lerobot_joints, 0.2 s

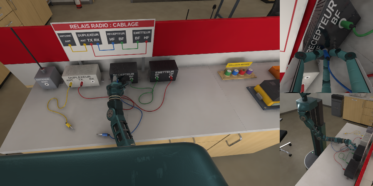R joints -110 22 70 52 23 125, -67 640 45, -2 91 -40, 1 -40 -91, 18, tips 0 -18 150, 16 9 151, -14 8 151. Torso joints 626. Base. Head 86 52. Camera 35 76 653, 4 61 -79, 100 -7 0
{"j1.pos": -109.5, "j2.pos": 22.2, "j3.pos": 70.4, "j4.pos": 51.9, "j5.pos": 22.6, "j6.pos": 125.1, "grip.pos": 12, "thumb_x.pos": 0.0, "thumb_y.pos": -18.2, "thumb_z.pos": 150.2, "index_x.pos": 15.9, "index_y.pos": 9.2, "index_z.pos": 151.3, "middle_x.pos": -13.6, "middle_y.pos": 7.9, "middle_z.pos": 150.9, "t1.pos": 625.5, "forward.pos": 0.0, "left.pos": 0.0, "turn_left.pos": 0.0, "pan.pos": 85.9, "tilt.pos": 52.1}

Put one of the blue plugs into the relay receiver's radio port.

{"j1.pos": -110.0, "j2.pos": 20.2, "j3.pos": 74.5, "j4.pos": 56.5, "j5.pos": 21.7, "j6.pos": 120.1, "grip.pos": 25, "thumb_x.pos": 0.0, "thumb_y.pos": -28.3, "thumb_z.pos": 151.7, "index_x.pos": 24.0, "index_y.pos": 13.9, "index_z.pos": 152.3, "middle_x.pos": -22.3, "middle_y.pos": 12.8, "middle_z.pos": 151.9, "t1.pos": 625.5, "forward.pos": 0.1, "left.pos": 0.0, "turn_left.pos": 0.0, "pan.pos": 85.7, "tilt.pos": 52.1}
